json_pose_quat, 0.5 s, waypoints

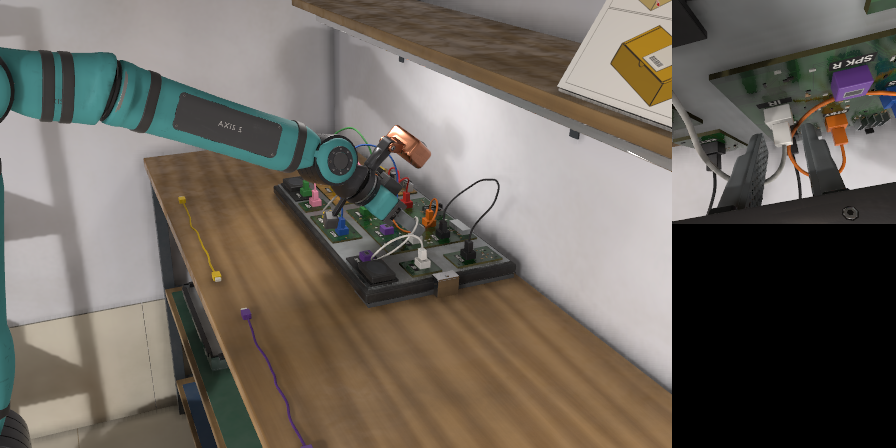R 791 -235 68, 69 -28 -67, 39 92 1, 30. Base. Camera -136 -1010 616, 63 66 -41, 72 -69 -1
{"arm": {"position": [0.791, -0.235, 0.068], "rotation": [0.399, 0.181, 0.896, -0.078], "gripper": 0.030}, "base": [0.000, 0.000, 0.000]}

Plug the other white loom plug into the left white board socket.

{"arm": {"position": [0.743, -0.216, 0.124], "rotation": [0.430, 0.175, 0.882, -0.080]}}
